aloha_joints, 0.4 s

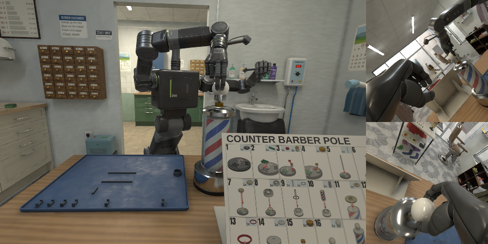R joints 120 12 -102 68 -99 96 -90, 584 -89 387, 0 1 -100, 77 -64 -1, 50, tips 15 13 124, 24 78 125, 7 77 125, -10 43 56, -22 42 51. L joints 47 84 -23 113 134 -39 -41, 443 268 426, 48 -51 -71, -39 60 -69, 16, tips 15 -31 124, 21 -62 125, 4 -62 126, -12 -62 122, -28 -65 109. Torso joints 316. Base. Camera 1103 -502 397, -87 45 -22, 45 89 2
[0.815, 1.458, -0.397, 1.967, 2.336, -0.683, -0.722, 0.16, 0.015, -0.031, 0.124, 0.021, -0.062, 0.125, 0.004, -0.062, 0.126, -0.012, -0.062, 0.122, -0.028, -0.065, 0.109, 2.092, 0.210, -1.781, 1.192, -1.728, 1.683, -1.564, 0.52, 0.015, 0.013, 0.124, 0.024, 0.078, 0.125, 0.007, 0.077, 0.125, -0.010, 0.043, 0.056, -0.022, 0.042, 0.051, 0.316, 0.000, 0.000, 0.000]

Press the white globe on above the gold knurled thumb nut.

[0.815, 1.458, -0.397, 1.967, 2.336, -0.683, -0.721, 0.16, 0.015, -0.031, 0.124, 0.021, -0.063, 0.126, 0.004, -0.063, 0.126, -0.012, -0.062, 0.122, -0.028, -0.065, 0.109, 2.078, 0.208, -1.798, 1.216, -1.742, 1.683, -1.546, 0.36, 0.016, 0.037, 0.120, 0.023, 0.067, 0.124, 0.006, 0.065, 0.122, -0.010, 0.043, 0.056, -0.021, 0.041, 0.052, 0.316, 0.000, 0.000, 0.000]
